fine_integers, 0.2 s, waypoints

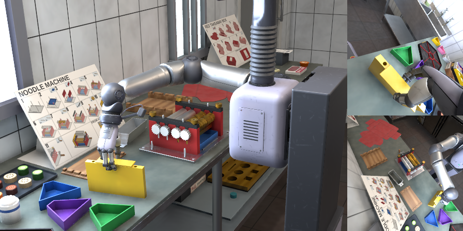R 442 152 103, 5 -25 -97, -20 95 -26, 28, tips 12 19 104, 20 60 105, 6 60 105, -8 34 50. Base. Camera -366 1136 714, 49 -80 -35, -86 -51 -3
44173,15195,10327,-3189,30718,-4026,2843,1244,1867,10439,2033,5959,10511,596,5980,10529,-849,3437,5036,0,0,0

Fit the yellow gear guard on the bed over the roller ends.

44127,15204,10466,-3193,30716,-4033,1371,1481,4631,9533,1859,4545,10120,502,4534,10023,-850,3436,4888,4,-8,0
